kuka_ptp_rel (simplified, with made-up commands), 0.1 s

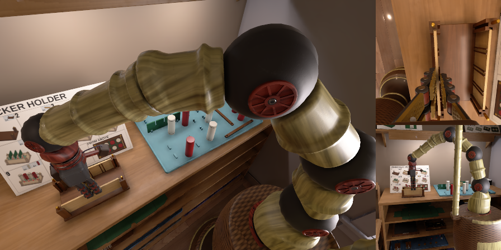R joints -54 16 26 80 0 58 -39, 400 498 890, 0 -1 -100, 100 6 0, 7. Torso joints 70. Base. Camera 58 383 1458, 58 -38 -72, -49 -87 7

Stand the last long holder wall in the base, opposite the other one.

PTP_REL {A1 0.00, A2 0.14, A3 0.23, A4 0.12, A5 0.00, A6 -0.49, A7 0.00}
GRIP(0.0)
